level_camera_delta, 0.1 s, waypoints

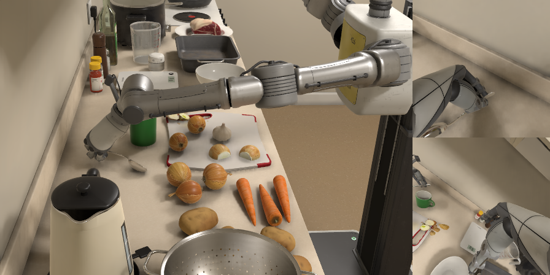R -9 392 1775, 0 100 0, -100 0 -7, 104, tips 9 -10 133, 25 112 135, 7 113 135, -11 113 131. L -273 713 1309, -19 75 63, 62 -41 67, 0, tips 17 -41 134, 25 -59 136, 7 -54 135, -11 -52 131. Camera 754, 1 46 89, 100 -3 0

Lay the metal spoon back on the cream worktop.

R501500499500500500500 L500513500500501500501t496492497i499506498m500501499r500500500
